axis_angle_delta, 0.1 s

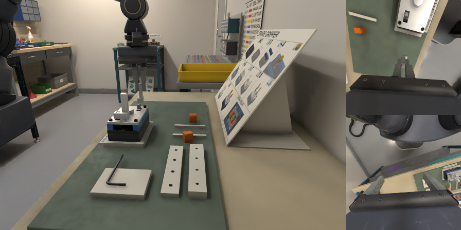R 273 -121 320, 0 0 -100, 0 100 0, 110. L 389 398 105, 0 0 -100, -93 -37 0, 9. Base. Camera 693 -208 266, -29 89 -36, 95 31 -1

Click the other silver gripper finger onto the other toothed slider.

right position: 0.0 0.0 0.0; rotation: 0.15 -0.99 0.02 0.1
left position: 1.4 -2.5 2.8; rotation: 0.00 0.01 -1.00 23.5; gripper: 0.0
base: 0.0 0.0 0.0
